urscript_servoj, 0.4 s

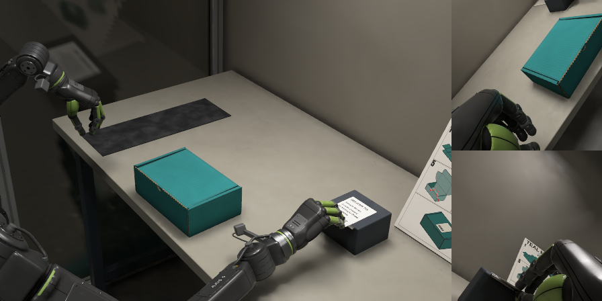R joints 42 33 -33 68 -71 -17 115, 745 -331 81, 90 -4 -42, 42 -3 91, 0, tips 15 38 124, 21 51 126, 4 52 125, -13 50 122, -27 49 109. L joints 57 54 -26 120 72 -96 22, 449 239 153, 1 -1 -100, -90 43 -1, 7, tips 15 -36 125, 21 -58 125, 4 -59 125, -12 -59 122, -28 -61 110. Torso joints 293. Base. Camera -189 -1136 960, 53 68 -50, 79 -62 1
servoj([0.7312, 0.5831, -0.5720, 1.1895, -1.2474, -0.2908, 2.0027]) # right
rq_move(255) # right
set_thumb([0.015, 0.038, 0.124]) # right
set_index([0.021, 0.051, 0.126]) # right
set_middle([0.004, 0.052, 0.125]) # right
set_ring([-0.013, 0.050, 0.122]) # right
set_little([-0.027, 0.049, 0.109]) # right
servoj([0.9952, 0.9428, -0.4592, 2.0894, 1.2627, -1.6722, 0.3923]) # left
rq_move(235) # left
set_thumb([0.015, -0.036, 0.125]) # left
set_index([0.021, -0.058, 0.125]) # left
set_middle([0.004, -0.059, 0.125]) # left
set_ring([-0.012, -0.059, 0.122]) # left
set_little([-0.028, -0.061, 0.110]) # left
set_torso([0.293])
set_base([0.000, 0.000, 0.0000])

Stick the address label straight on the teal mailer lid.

servoj([0.7652, 0.6183, -0.6101, 1.2304, -1.0656, -0.3098, 1.8654]) # right
set_thumb([0.016, 0.044, 0.122]) # right
set_index([0.021, 0.047, 0.125]) # right
set_middle([0.004, 0.051, 0.124]) # right
set_ring([-0.012, 0.049, 0.122]) # right
servoj([0.9951, 0.9437, -0.4585, 2.0909, 1.2634, -1.6724, 0.3931]) # left
rq_move(234) # left
set_middle([0.004, -0.058, 0.125]) # left
set_base([0.000, 0.000, -0.0003])
